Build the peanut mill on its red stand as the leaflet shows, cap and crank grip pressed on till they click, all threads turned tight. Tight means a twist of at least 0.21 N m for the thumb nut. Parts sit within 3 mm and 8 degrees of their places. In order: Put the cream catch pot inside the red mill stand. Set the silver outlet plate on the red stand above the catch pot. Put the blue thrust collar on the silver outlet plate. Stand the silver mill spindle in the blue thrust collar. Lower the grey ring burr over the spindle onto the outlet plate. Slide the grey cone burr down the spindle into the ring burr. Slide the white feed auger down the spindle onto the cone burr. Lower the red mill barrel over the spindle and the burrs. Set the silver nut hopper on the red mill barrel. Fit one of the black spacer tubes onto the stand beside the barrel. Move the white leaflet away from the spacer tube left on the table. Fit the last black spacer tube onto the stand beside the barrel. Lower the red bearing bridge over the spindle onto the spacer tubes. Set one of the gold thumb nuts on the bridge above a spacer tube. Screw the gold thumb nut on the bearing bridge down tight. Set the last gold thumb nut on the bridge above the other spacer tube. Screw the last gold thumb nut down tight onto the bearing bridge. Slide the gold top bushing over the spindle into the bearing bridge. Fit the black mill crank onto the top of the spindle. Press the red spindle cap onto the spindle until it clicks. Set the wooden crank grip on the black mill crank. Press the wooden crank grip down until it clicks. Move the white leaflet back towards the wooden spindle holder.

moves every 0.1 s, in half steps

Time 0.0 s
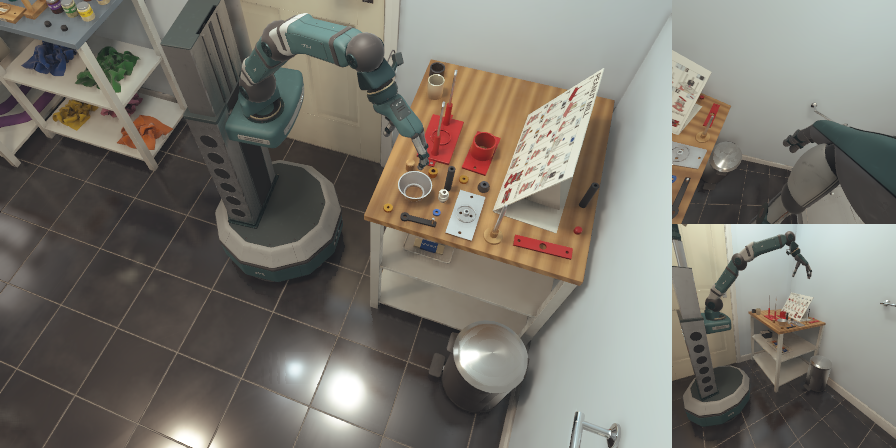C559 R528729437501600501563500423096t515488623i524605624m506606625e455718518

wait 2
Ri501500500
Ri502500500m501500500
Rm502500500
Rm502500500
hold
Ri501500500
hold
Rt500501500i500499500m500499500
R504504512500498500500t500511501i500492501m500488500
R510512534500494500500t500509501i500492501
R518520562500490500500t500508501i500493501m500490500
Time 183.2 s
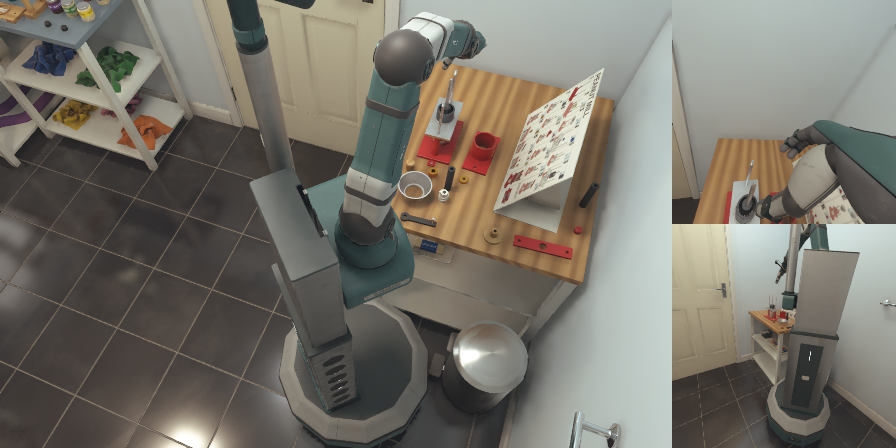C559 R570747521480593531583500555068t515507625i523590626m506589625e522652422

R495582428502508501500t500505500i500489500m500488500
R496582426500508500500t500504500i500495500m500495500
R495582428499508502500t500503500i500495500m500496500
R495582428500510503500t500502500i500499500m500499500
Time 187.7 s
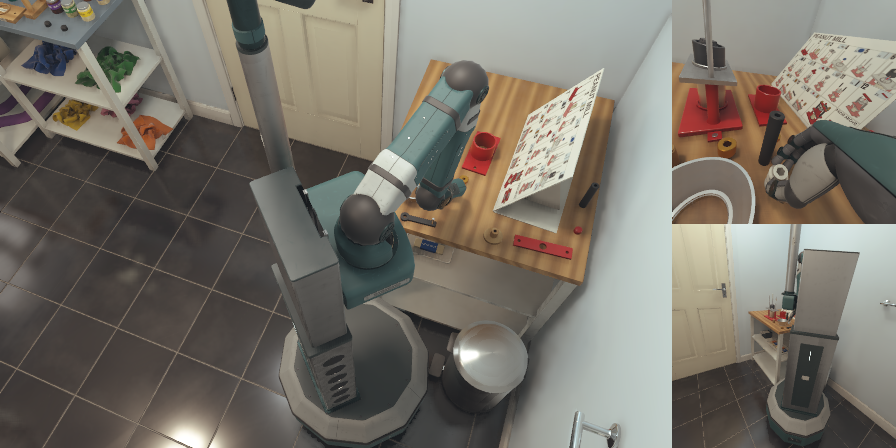C559 R566830472487591538594500533020t515528624i525562626m506565625e557697451

hold
hold
R500476500
R500450500
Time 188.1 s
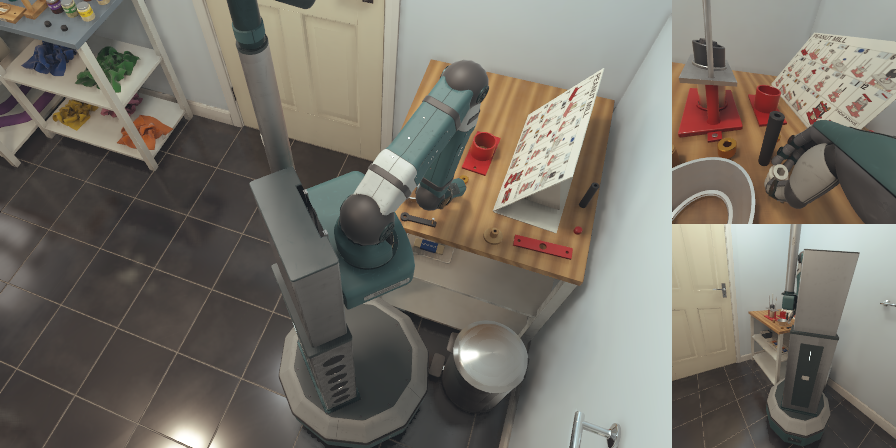C559 R566829472487591538594500533020t515528624i525562626m506565625e557695450

R500420503
R501404506
R502394511500498500500
R503390517
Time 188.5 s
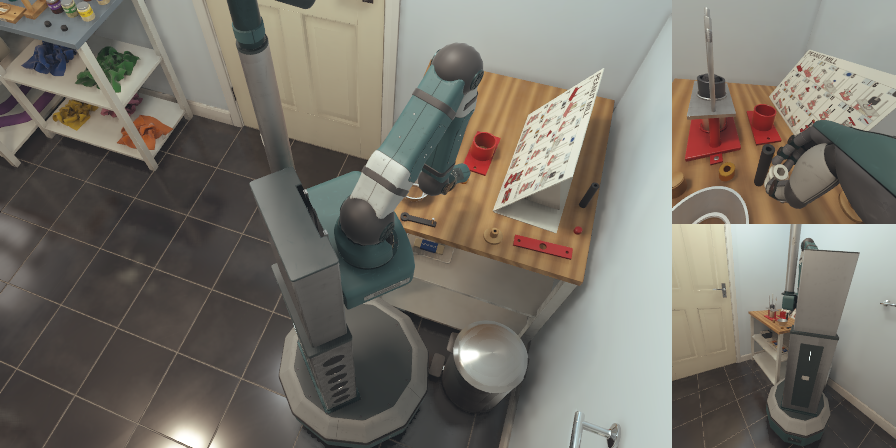C559 R567810474487591539594500534020t515529624i525562626m506565625e548676441

R503390527500496500500
R503394537500494500500
R504402550500492500500i497489496
R508410562500492500500
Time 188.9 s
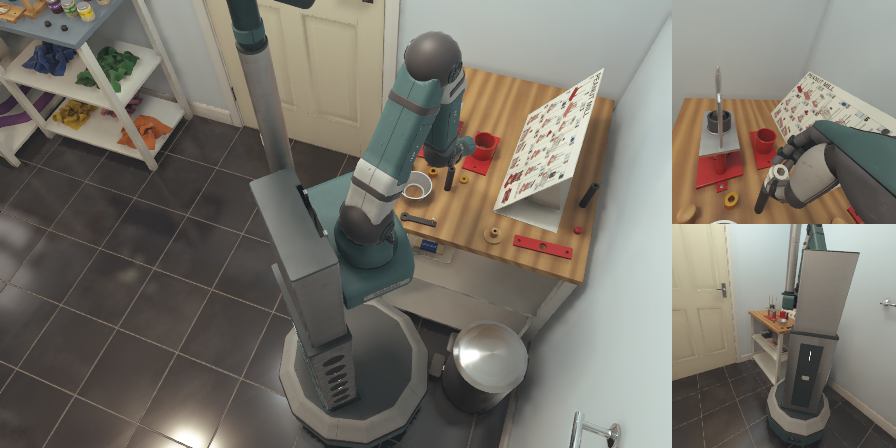C559 R567789480485591538593500537020t515529624i524562626m506565625e534658427

R509420577499490502500
R511430589499490502500
R512438594500488500500
R512440597501490498500
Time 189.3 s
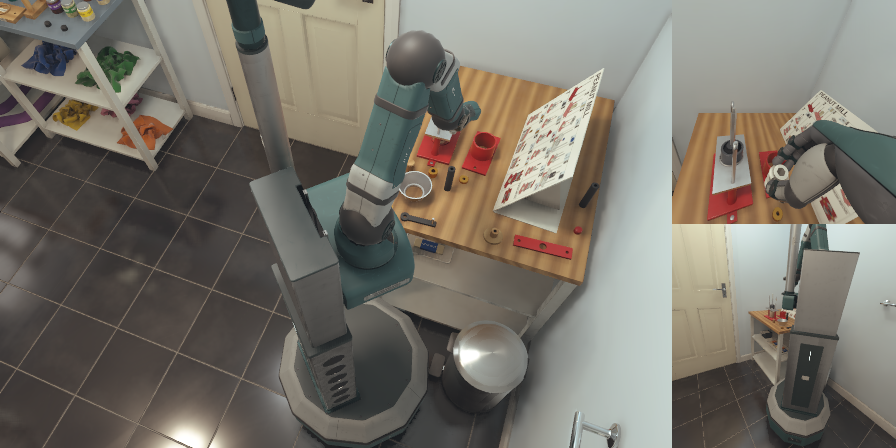C559 R570774497482591536590500544020t515528624i524562626m506565625e526654423

R511440596501490498500
R509440595500492500500
R511442591500492500500
R510446586500494500500
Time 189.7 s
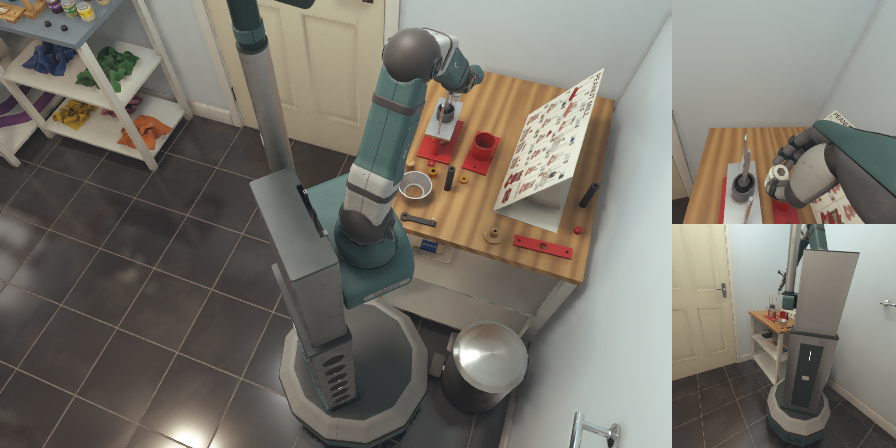C559 R572762516480591535587501550020t515528624i524562626m506565625e526655426

R508454572503494500500
R506466553503496500500
R504486530
R502502511
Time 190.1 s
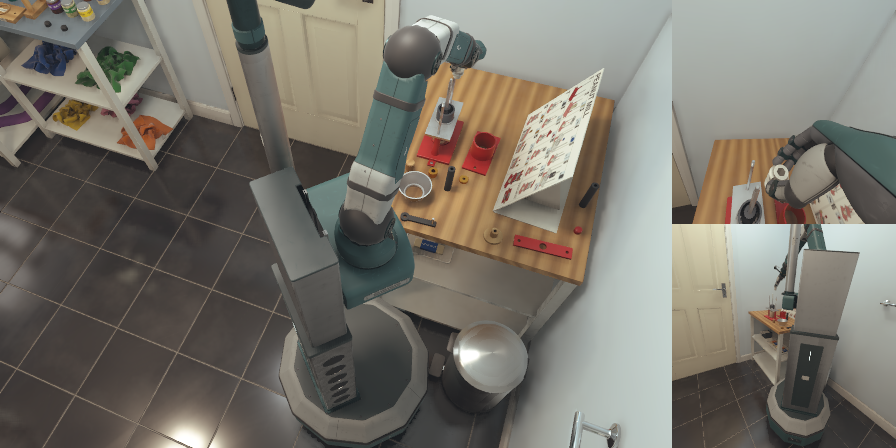C559 R574755528479591535585500552020t515528624i524562626m506565625e526657430

R500510500
hold
R498502499
hold
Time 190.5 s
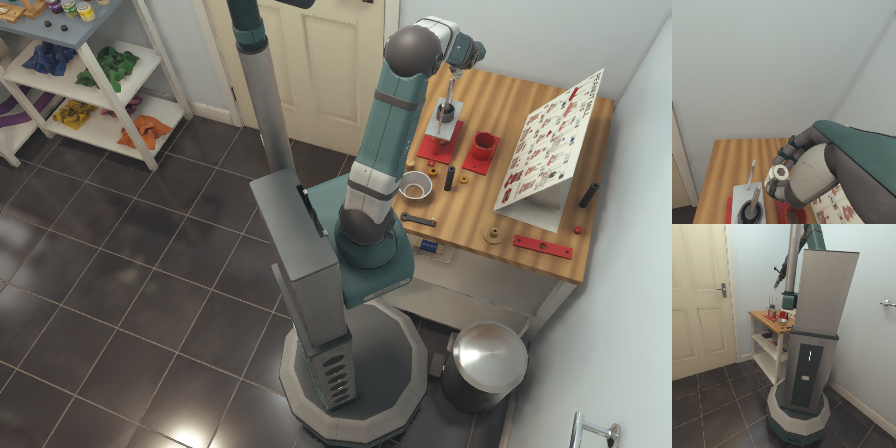C559 R574756528479591535585500552020t515528624i524562626m506565625e527657430

hold
hold
R495502514494494498500
R488506528490488497500
R485518531490486497500
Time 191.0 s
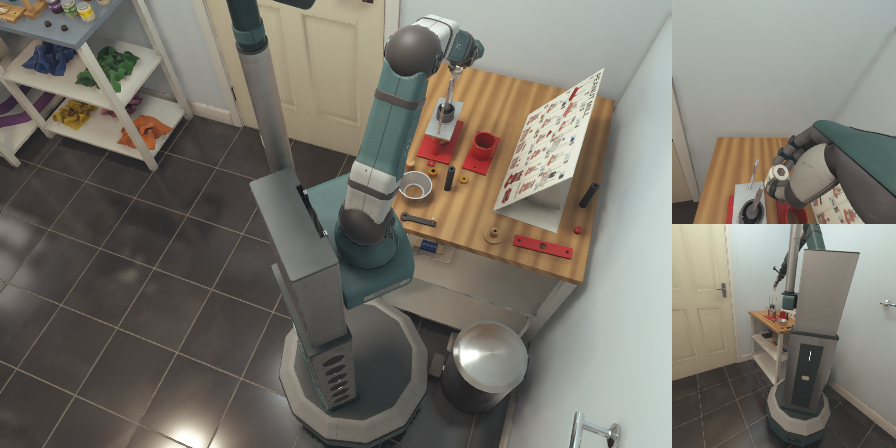C559 R573757530478592532584501554020t515528624i524562626m506565625e527659433

R489528522491490499500
R496528509
R498526503
R498524499
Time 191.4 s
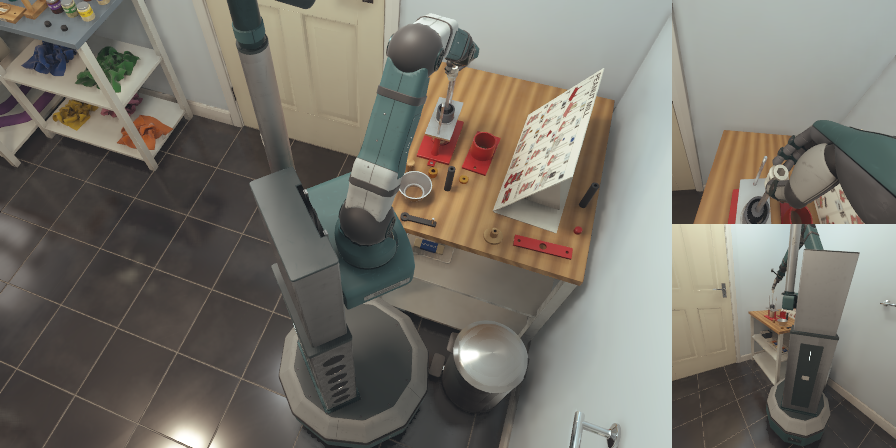C559 R571762533477594526581503559020t515528624i524562626m506565625e528662437

R498524499
R500522500
R500520500
R500512500
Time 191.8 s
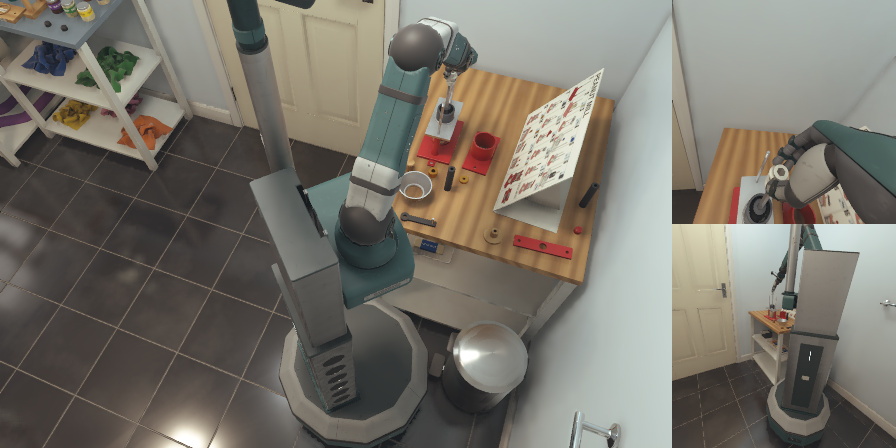C559 R571767533477594526581503559020t515528624i524562626m506565625e529663439

hold
R501500498
hold
R500504500
R500522500
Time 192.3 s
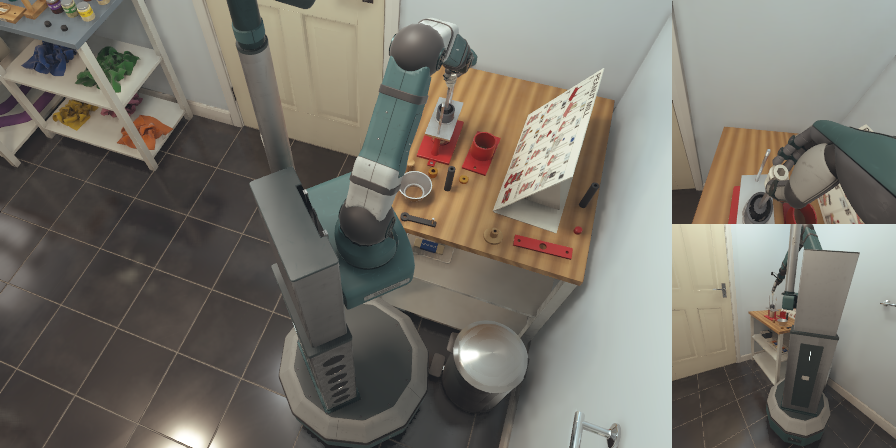C559 R571768533477594526581503559020t515528624i524562626m506565625e530664439

R498544499
R500562497
R500572497
R498572499
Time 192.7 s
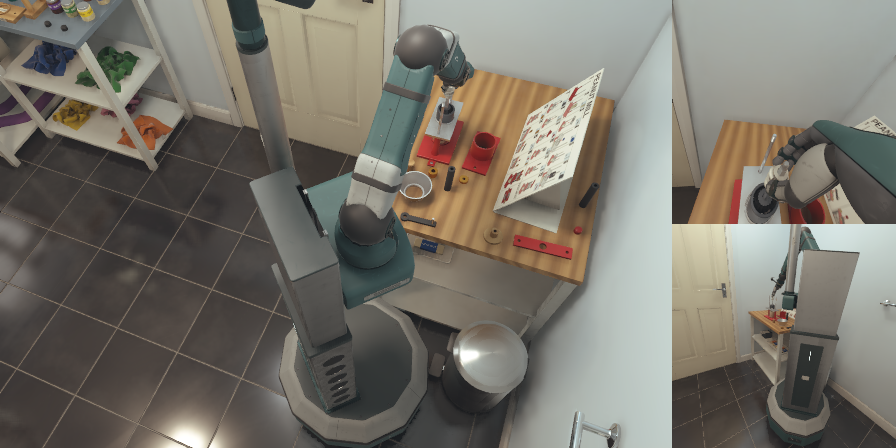C559 R571781533477594526581503559020t515528624i524562625m506565625e532668444

R498568499
R498552499
R500536497
R500518497
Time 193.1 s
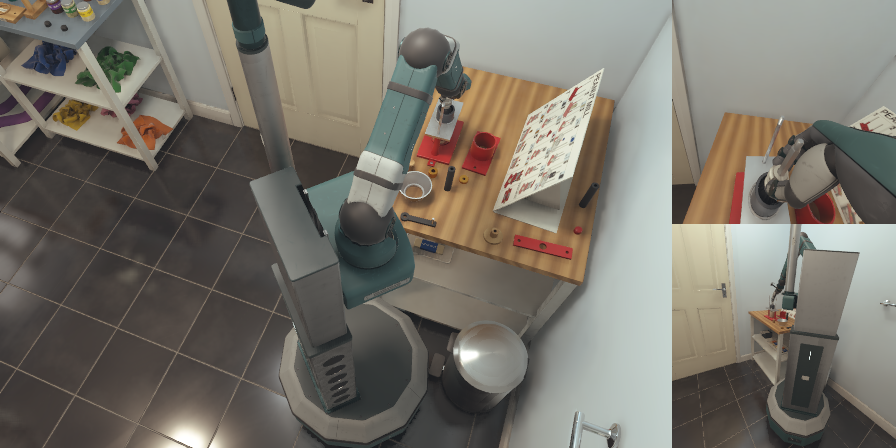C559 R571791533477594527581503559020t515528624i524562625m506565625e535674449

hold
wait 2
Rt501510498i499494499m500495499
Rt500501500i500499500m500499500
Rt500498500i500502500m500502500
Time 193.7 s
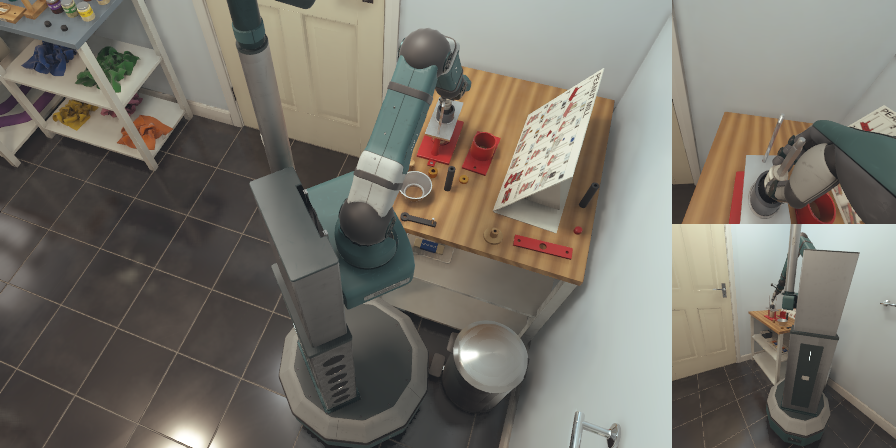C559 R571791533477594527581503559022t515527625i524562626m506565625e535675449

Rt500496500i500504500m500504500
Rt500491500i500513500m500511500
Ri500513499m500510500
Rt500495500i500508499m500505500
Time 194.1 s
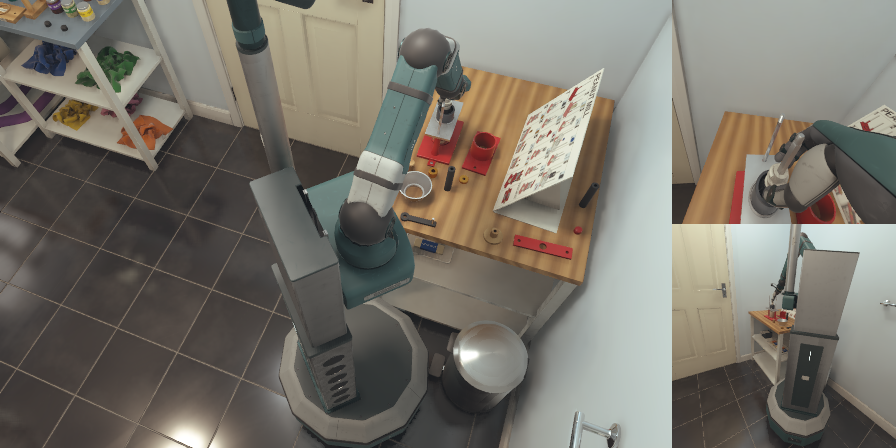C559 R571791533477594526581503559039t515520625i524573626m506575625e535675449

Rt500499500
hold
hold
R500492500
R500476500
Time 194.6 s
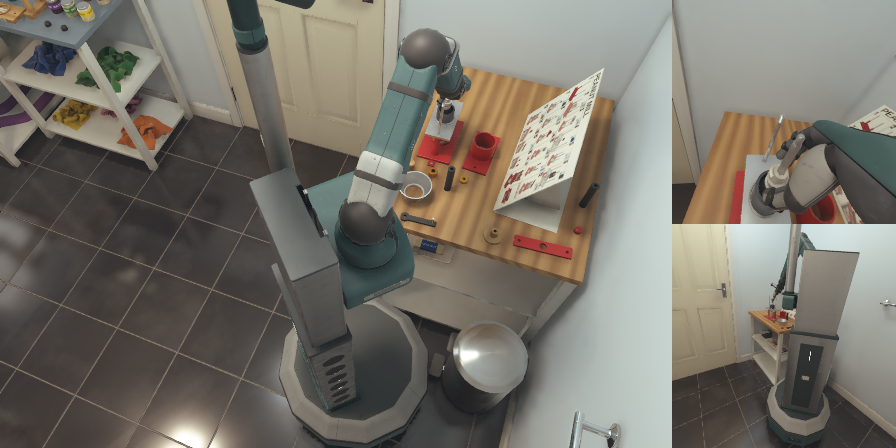C559 R571791533477594526581503559042t515518625i524575625m506575625e535674449

R500464500
R500460500
R500470500
R500486500
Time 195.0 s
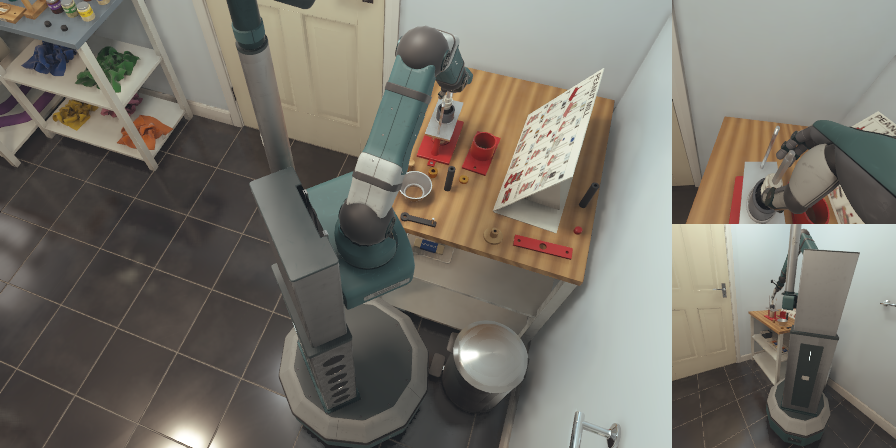C559 R571784533477594527581503559042t515518625i524575625m506575625e533671446

R500496500
hold
hold
R516502492499502502500t500488500i500511500m501512500
R532508483496506502500t500476500i500523500m501524500
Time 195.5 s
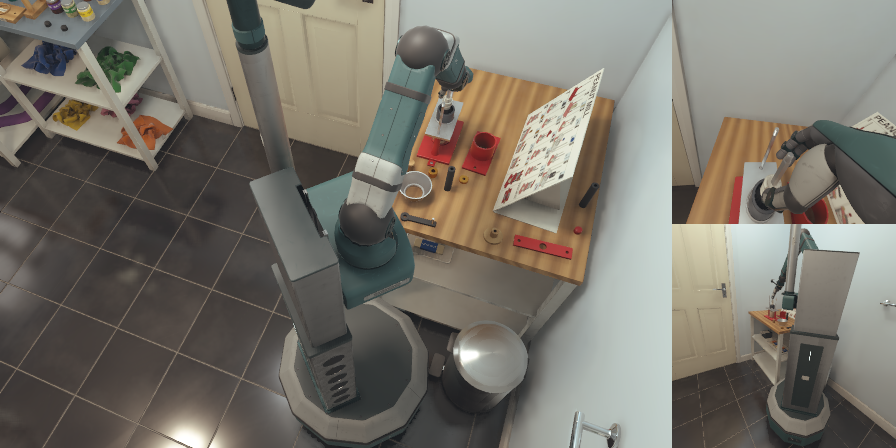C559 R572783532477594526581503559046t515517625i524577625m506577625e533670446

R550526474493510503500
R562544468493512503500i500513500
R571558465493512503500
R573564463493512503500
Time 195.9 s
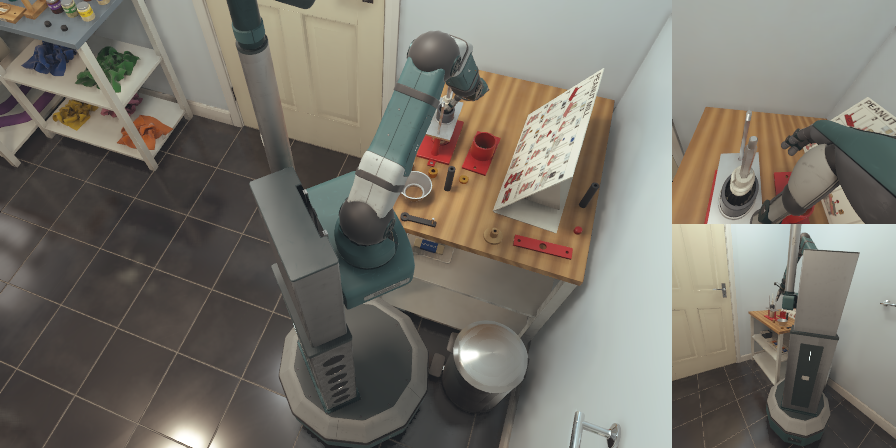C559 R583791527477594524585508552089t515495625i524599625m507599625e540675447

R574566462493514503500
R571568462493514503500
R566570466493512503500
R555570470495510504500
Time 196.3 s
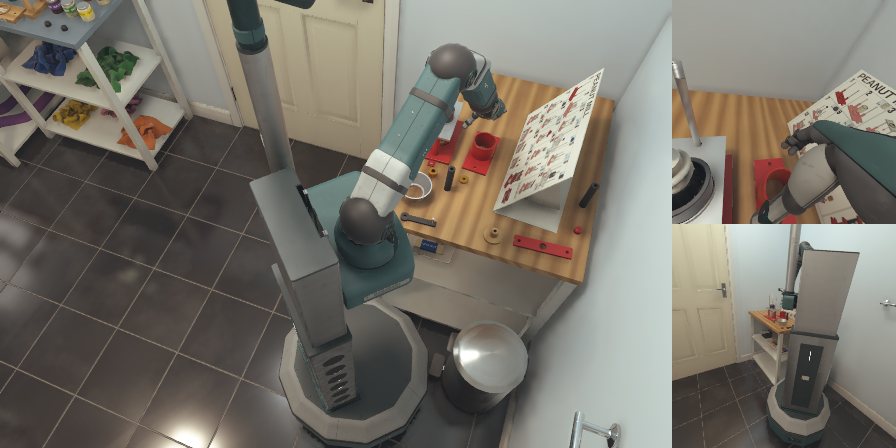C559 R597805519476595521589512544090t515494625i524599626m507599625e550685449

R537560479496506502500
R522550486
R510532493
R505518496
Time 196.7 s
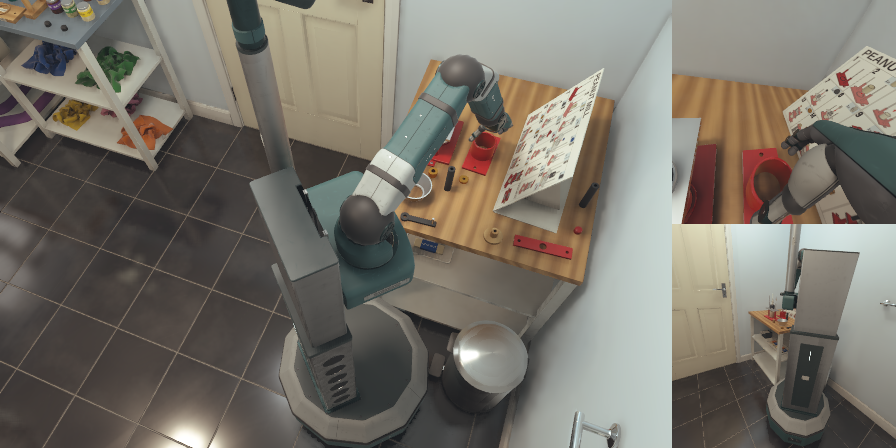C559 R602816517476595520590514541090t515494625i524599626m507599625e555693451

R503508500
R501506498
hold
hold
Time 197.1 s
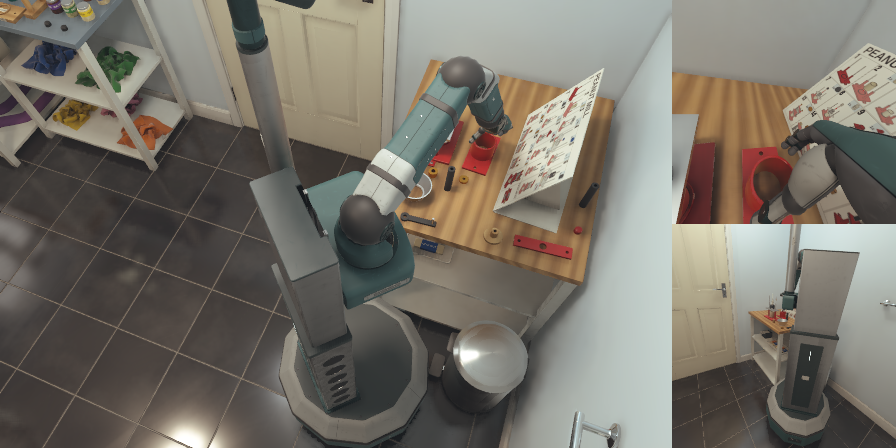C559 R602817516476595520590514541090t515494625i524599626m507599625e555694451

hold
R501516498
R503534500
R501542498500502500500
R501536498
